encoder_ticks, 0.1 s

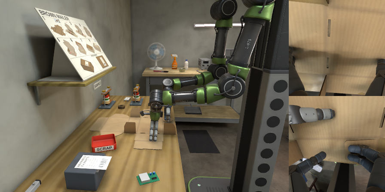R joints -12 -6 88 55 -76 90, 404 -33 18, 0 24 -97, 0 -97 -24, 48, tips 0 -33 130, 12 33 130, -12 32 130. L joints -10 4 78 40 -73 90, 487 81 -3, 8 1 -100, 0 -100 -1, 126, tips 0 103 126, 12 -102 129, -12 -102 128. Torso joints 737. Base. Camera 453 1033 498, 8 -96 -28, -100 -8 -1
1916,1978,3050,2669,1182,3074,48,0,-33,130,12,33,130,-12,32,130,1929,2092,2932,2501,1212,3069,126,0,103,126,12,-102,129,-12,-102,128,737,0,0,2048

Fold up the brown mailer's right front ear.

1917,1979,3048,2669,1183,3073,48,0,-33,129,12,32,131,-12,32,130,1926,2093,2911,2498,1227,3064,126,0,96,132,12,-103,128,-12,-90,137,736,0,0,2048
